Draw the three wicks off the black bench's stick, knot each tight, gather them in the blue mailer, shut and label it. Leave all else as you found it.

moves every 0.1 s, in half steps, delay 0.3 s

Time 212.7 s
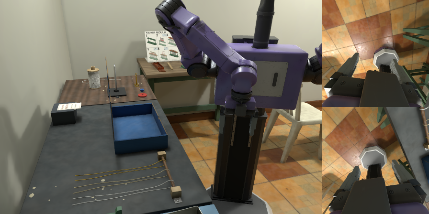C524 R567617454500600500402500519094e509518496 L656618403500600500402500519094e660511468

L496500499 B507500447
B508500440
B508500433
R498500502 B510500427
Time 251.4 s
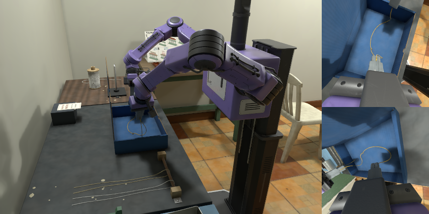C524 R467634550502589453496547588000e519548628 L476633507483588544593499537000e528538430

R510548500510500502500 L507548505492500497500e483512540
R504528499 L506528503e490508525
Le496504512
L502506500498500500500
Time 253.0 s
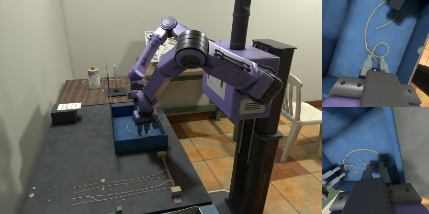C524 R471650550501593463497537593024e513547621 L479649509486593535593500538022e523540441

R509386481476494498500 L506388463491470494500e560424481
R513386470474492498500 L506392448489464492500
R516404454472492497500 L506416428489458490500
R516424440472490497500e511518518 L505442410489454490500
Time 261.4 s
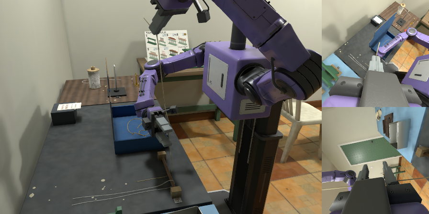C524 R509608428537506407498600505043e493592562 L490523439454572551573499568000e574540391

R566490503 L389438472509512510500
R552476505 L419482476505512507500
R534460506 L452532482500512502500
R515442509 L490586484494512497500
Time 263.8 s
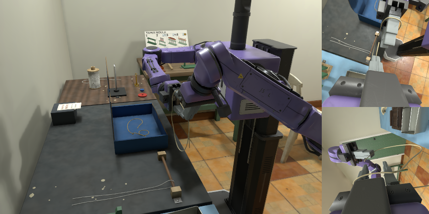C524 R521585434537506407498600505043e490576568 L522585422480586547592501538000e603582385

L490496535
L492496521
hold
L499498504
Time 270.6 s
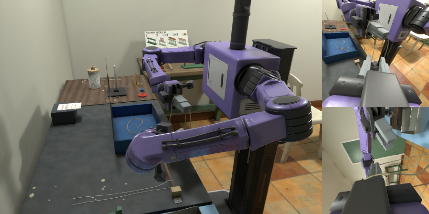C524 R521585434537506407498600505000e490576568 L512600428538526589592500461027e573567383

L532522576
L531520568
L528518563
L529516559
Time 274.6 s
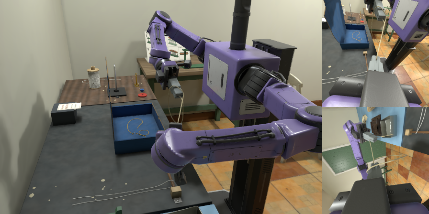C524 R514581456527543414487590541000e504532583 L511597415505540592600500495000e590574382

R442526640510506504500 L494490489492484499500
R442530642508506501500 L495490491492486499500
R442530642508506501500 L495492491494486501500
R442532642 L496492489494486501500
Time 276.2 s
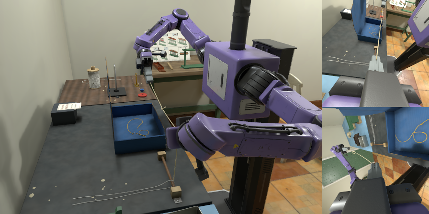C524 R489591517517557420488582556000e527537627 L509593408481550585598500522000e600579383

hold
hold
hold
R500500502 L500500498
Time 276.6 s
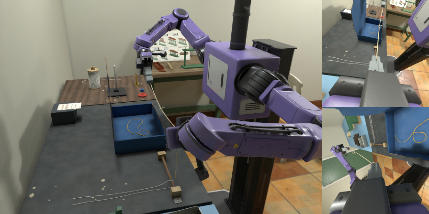C524 R489591517517558420488582556000e527537627 L510593408481550585598500521000e600579383

R499500506 L501500496
R498500512 L501500492
R498500514 L502500490
R497500516 L504500488
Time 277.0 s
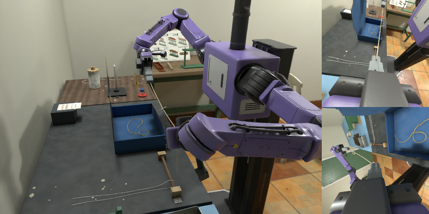C524 R489592518517558420488582556000e527537627 L510593408481550585598500521000e600579383

R497500516 L504500488
R497500518 L502500488
R497498518 L502500488
R497498518 L502500488
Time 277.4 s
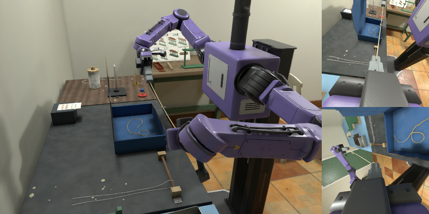C524 R488592520517558420488582556000e528538628 L510593406481550585598500521000e599579383

R497500516 L502500488
R497500516 L502500488
R497500516 L502500488
R497498518 L504500488
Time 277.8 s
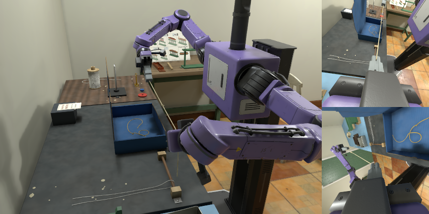C524 R488591522517558420488582556000e529539630 L510593404481550585598500521000e599579383

R497500518e506514513 L504500488
R497500518 L504500487
R495500517 L503500484
R495500519 L503500484
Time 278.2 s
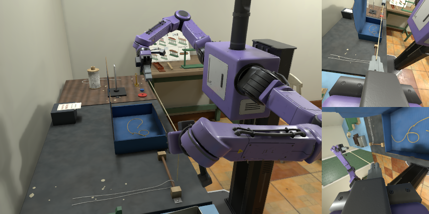C524 R488591524517557420488582556000e531540631 L511593403481550585598500521000e599579383

R494500521 L503500482
R500500498 L500500500
R501500496
hold
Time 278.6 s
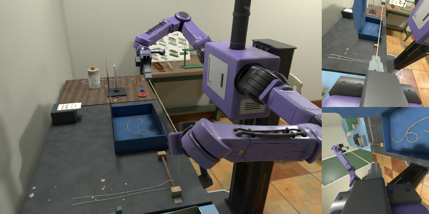C524 R487591526517557420488582556000e531542633 L511593402482550585598500521000e599579383

hold
hold
hold
hold
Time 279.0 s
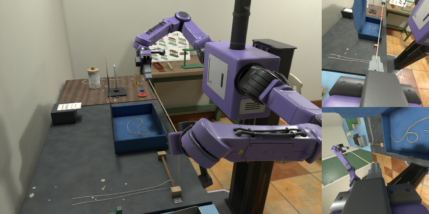C524 R487591525517557420488582556000e531541632 L511593402482550585598500521000e599579383

hold
hold
hold
hold
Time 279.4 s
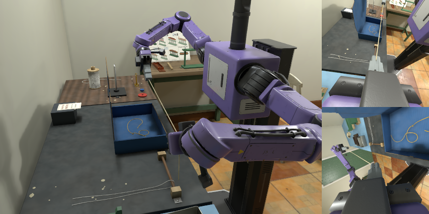C524 R487591525517557420488582556000e531541632 L511593403482550585598500521000e599579383

hold
hold
R495498505 L496496513
R490496511502500500500 L489492531498500500500
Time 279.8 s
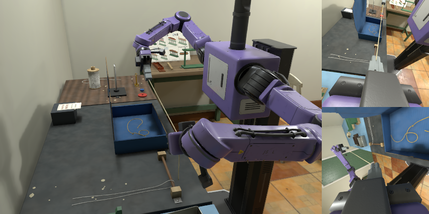C524 R487591525517557420488582556000e531541632 L511593403481550585598500521000e599579383

R481490519502502500500 L477486565
R473486526 L466478596496498499500
R468480531502502500500e505510509 L457474623496498499500
R464478535504502501500e502518512 L451472636494496499500
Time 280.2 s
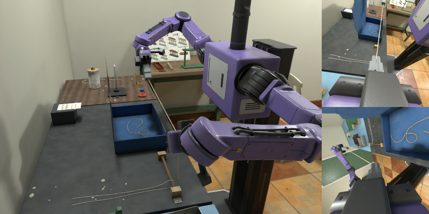C524 R486591526517558420488581557000e531541632 L509592406482551584598500521000e599579383

R464478537504502503500e500526514 L450470644494496499500
R461478538504504501500e500526514 L447472647494496499500
R459480538504504501500e498520510 L447472647494496499500
R459482538504504501500 L445476647494496499500
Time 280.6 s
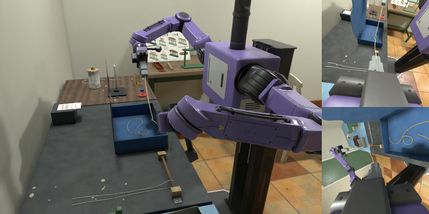C524 R481588531516559421488581558000e531543633 L503589424481553583597500522000e595576383

R457490538506504501500 L443484647492496499500
R455496537508504501500 L440492644490496498500
R453502539510504502500 L436502643488496498500
R451508539510504502500 L432508643486496498500
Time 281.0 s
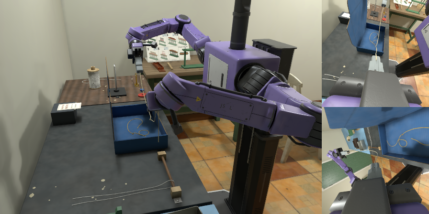C524 R475585537514561422489579560000e531545634 L495585446480556580597500524000e586568382

R451510539510504502500 L430512642487496496500
R451512539510504502500 L430512642487494496500e377426557
R451512541512504502500 L428512642487494496500e375430571
R453514539512504502500 L430514641486494498500e379436581
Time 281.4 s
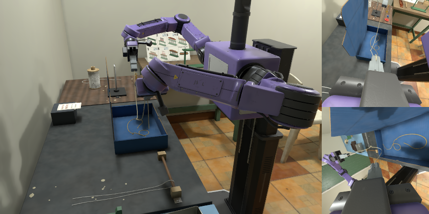C524 R468586543512565425490576564000e530544633 L485585467480562576597500525000e569556386

R458522536514504502500 L437522634486494498500
R467538531514504502500 L448536621484494497500
R484564524518506503500 L468562598483494495500
R500590514520506503500 L488590573479494494500
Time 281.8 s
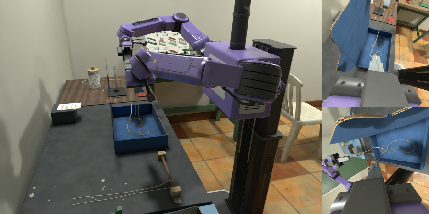C524 R461588548510569428491572568000e527542631 L474588488480568571596499528000e551546397

R517616505524508502500 L506616550477492494500
R527632498526508502500e490504496 L519632534475492494500
R531640497528508503500 L524640526475492492500
R533642497528506503500 L529642523475492492500e454488567
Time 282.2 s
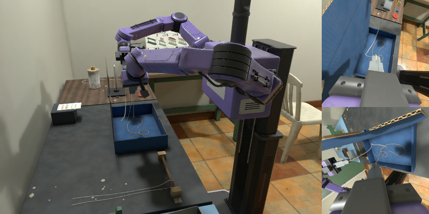C524 R459599551507576435492566575000e526542630 L471599501480575563595499531000e540541409

R533642497528506503500 L529642523475492492500
R535640498526506502500 L529642521475494492500
R533634497526506504500 L527634519475494492500
R531624499524506504500 L524624516477496492500
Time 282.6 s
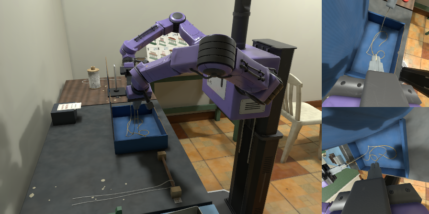C524 R464620551504584446494554584000e523542628 L474620505481584552594499535000e533538419

R525610498520504503500 L520608513479496492500
R518592499518502501500 L516594511483498493500
R514572500 L511572508487498496500
R510550500510500502500 L509552506
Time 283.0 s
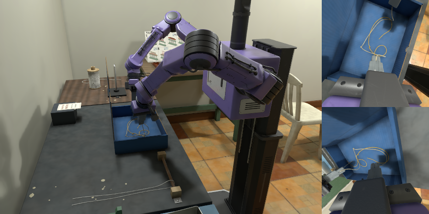C524 R468640550502590457496543590000e516540620 L478639508484590541593500537000e526538432

R506530499506500501500 L506530503
L504514501498500500500
hold
R500500500
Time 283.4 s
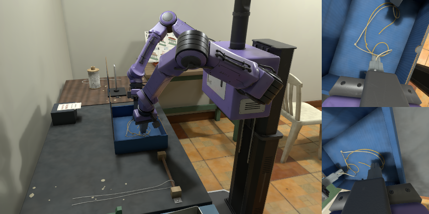C524 R470649550501593462496538593000e511540614 L480649509486592535593500538000e523540440

hold
hold
R500500500500500500524 L500500502500500500522
hold
L500500500
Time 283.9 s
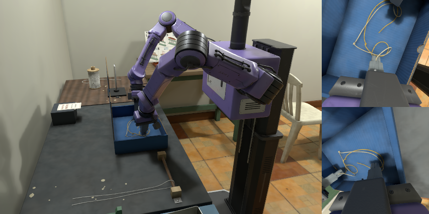C524 R470650550501593463496537593000e511540614 L480650509486593535593500538000e522540441

hold
R500492500498500500500 L500492498498498500500
R502478498496500499500 L501478494498496500500
R503450496490498500500 L502450490496490497500
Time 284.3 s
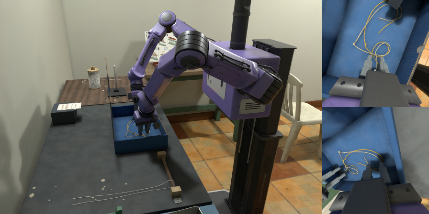C524 R470650550501593463496537593024e511540614 L480650509486593535593500538022e522541441

R505420493486496500500 L505420483494482497500e539446486
R508396487480494499500 L505398472491474494500
R511386480476494498500 L509390459489468494500
R514394466474492498500 L507402442489462492500
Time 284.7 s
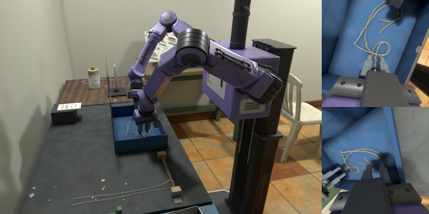C524 R470646550501592461496539592024e514539617 L480646509486593534592500540022e525536440

R514412452472492497500 L506426424491458492500
R517432436472490495500 L505450408491454490500
R518448428470492495500 L503468395491452490500
R519456422470492495500 L504478387491450490500
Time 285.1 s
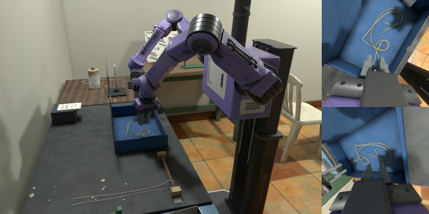C524 R472630547503587450494550586024e522539624 L481630502483595526584500555022e534525438

R519458422470492495500 L505484385491448490500
R519458420470492497500 L503486385491448490500
R520460418470490497500 L501488385491448490500e536482478
R521462412470490497500 L491494385493450491500e524492478
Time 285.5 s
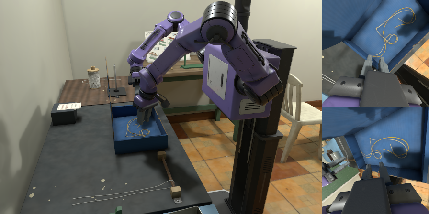C524 R474622536507578438491562578024e521542626 L481625487482597518568499573022e542519434

R522466404470492495500 L476502387493452491500e508502479
R523470394472492495500 L454516387495456491500
R527474383473492493500 L433528390495458491500
R529478373475492494500 L417538391497458491500
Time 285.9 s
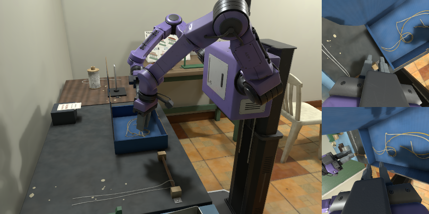C524 R477616524512568428488573567024e517545624 L481623470483598510546499589022e547517431

R528480367475492494500 L406544391497460493500
R528482365475492494500e436540435 L404546391499460494500
R530480365475492494500 L402546391499460494500
R530480365475494494500 L402544391499460494500
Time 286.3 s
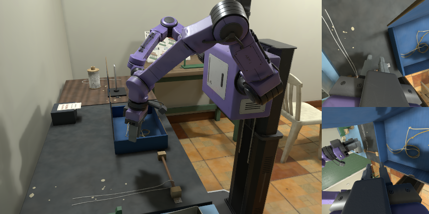C524 R481612507517558420488582556024e508548617 L472627454486599505525499597022e541523428

R530480365473494493500 L402544391497460493500
R530480369475494494500 L404544395497462495500
R527482373475494494500 L407544400497462495500
R524482388479494494500 L419538412499468496500
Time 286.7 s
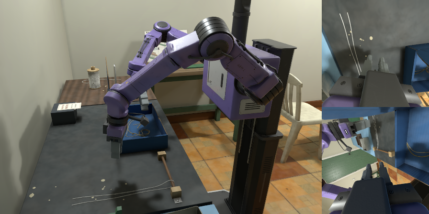C524 R486609487522547414489588545024e499554606 L457634437490599502504498600022e531535427

R521486412482496497500 L436530431498474498500
R514490439488498498500 L457520454500482500500
L476510476
R504498487496500499500
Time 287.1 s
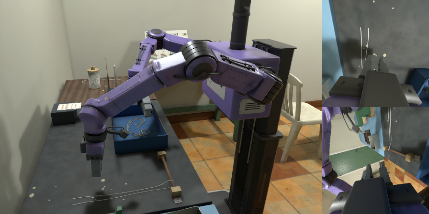C524 R490606468527535410490594534024e493562594 L444640422493600499485500599022e522551427

hold
hold
hold
L502512498501504496500
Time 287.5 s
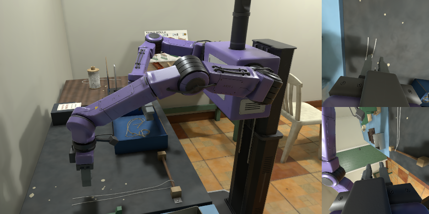C524 R491605463527532409491595530024e492564591 L440642418493600499479500598022e520556428

L502528498501508494500
L505550497501512492500
L505566495501514492500
L505568495501512492500
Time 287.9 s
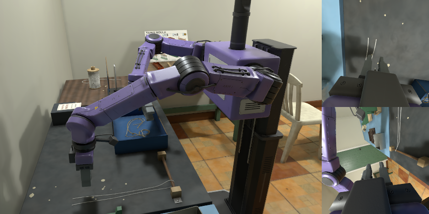C524 R491606462527531409491595530024e492565591 L439643418494600499480500598022e520557428

L505560497
L502544500
L502528502
L502516502
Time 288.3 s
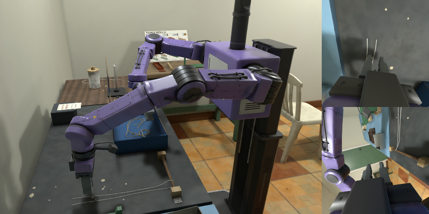C524 R491606462527531409491595530024e492565591 L440652417498600500486500599022e518566428

hold
hold
hold
L500502498500500500478
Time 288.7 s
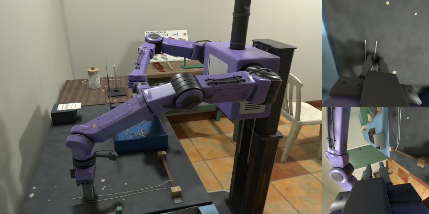C524 R491606463527531409491595530024e492565591 L440656417499600500487500599022e517568429

hold
hold
hold
hold
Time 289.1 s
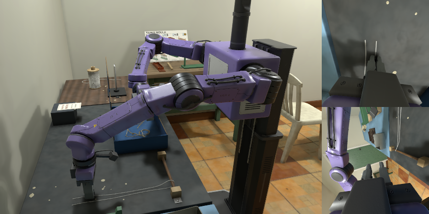C524 R491606463527531409491595530024e492565591 L440656417498600500487500599000e517568429

hold
R500500500500500500519 L504488499499498504500
R500500498 L509468497499498508500
R501500494498498500500 L523434498497500516500e534394463
R504500488494498499500 L538406500499504520500
R506502479490496496500 L560384504498510522500
R505502468487496496500 L576376508500518522500
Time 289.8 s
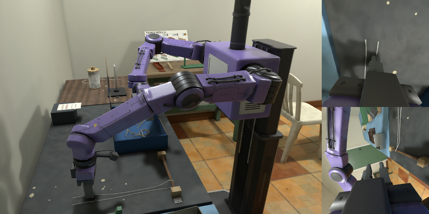C524 R491606462527531409491595530027e492565591 L441654417497600500487500599000e519562427

R505504460485494493500 L587374512500522522500
R503504456483494493500 L593376513503526521500
R506504452481494493500 L597376516503528521500
R506504452481494493500 L597376516503530521500
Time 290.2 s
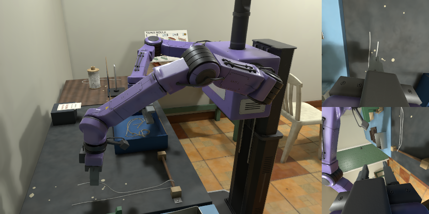C524 R491606459530527408492596525043e491570589 L449638417485599499492500600000e532539420

R506504452481494493500 L597374516501530520500
R505504456481494495500 L595378516501528518500e654448461
R504502462485496495500 L581396513502524514500
R503502470488496496500 L567416511502520512500
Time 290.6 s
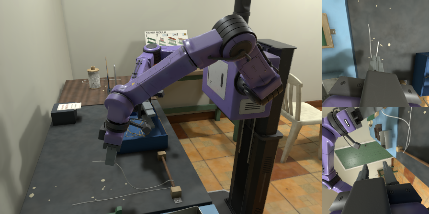C524 R492607452534517407495599516043e490580582 L463619419473596503506499600000e553523414

R502500476492498497500 L553434509501516508500e593518451
R501502482494498497500 L547442512501516506500e584574406
R503502480494498497500 L549432512503518507500e583644366
R504502476 L561410510504520511500e580694357
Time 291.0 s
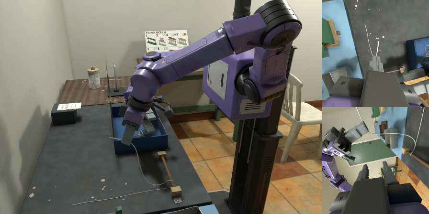C524 R493607446537509407497600508043e490586577 L475604421465594507518499598000e572519409

R505500470 L572388504504522515500e572702382
R507500469 L583374501505522519500e558680420
R507498471 L588368504505522519500e546638455
R507498473 L589368511505524517500e535600473
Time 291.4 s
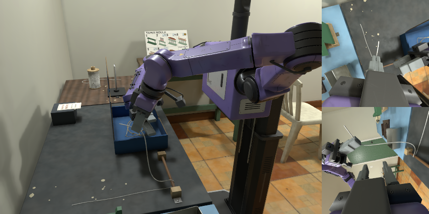C524 R493607443538506408498600506043e491588574 L483593425463592513529498596000e585542389

R507500471 L591368513506526515500e525568486
R507500469 L591370513506528515500e517544493
R508500461 L587372512508528515500e509524497
R513500447 L575374512508530513500e502500500
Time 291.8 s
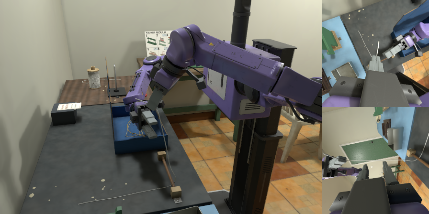C524 R494607439538506408498600505043e491589570 L496574426455587520540499592000e591561383

R521500424 L557376509508532513500e491482503
R531500400 L534380506510534514500e485470504
R540500391 L504386499512534514500e468456507
R549500399 L475392492512532512500
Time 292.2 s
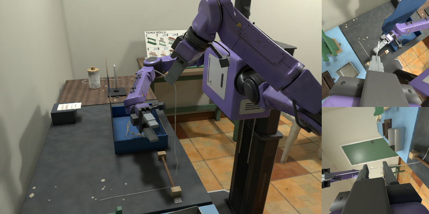C524 R496607433538506408498600505043e492589563 L508555428452582530552500585000e592563383

R557500422 L442396484512528512500
R564500454 L412400481510522512500
R570500479 L390404478511518510500
R574500494 L377408474511514510500
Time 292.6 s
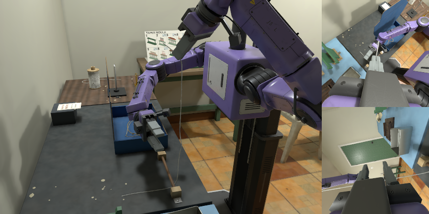C524 R501607417538506408498600505043e497590548 L510538427453577542566500575000e587556384

R575498498 L371410471511514510500
R575498500 L370408466510512512500
R573498500 L375414469511512510500
R566496503 L387426473509510510500
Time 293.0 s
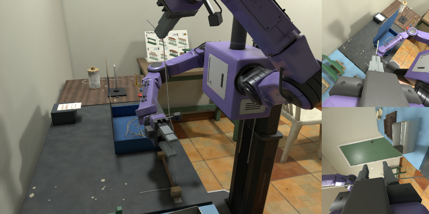C524 R512607413538506408498600505043e498591547 L494523424454573551574499568000e575543390

R558492505 L402444480507510507500
R543478511 L427484488503510507500
R530464517 L452526494500512502500
R510444524 L483576503494512499500
